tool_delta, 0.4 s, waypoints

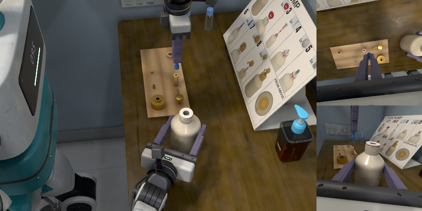R 61 855 648, 36 17 92, 93 1 -37, 79. L 39 774 832, 0 100 1, 11 1 -99, 8. Base. Camera 926, -1 76 64, 100 2 0

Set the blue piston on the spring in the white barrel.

R500500500500499500494 L498651445499500500499 B500500500
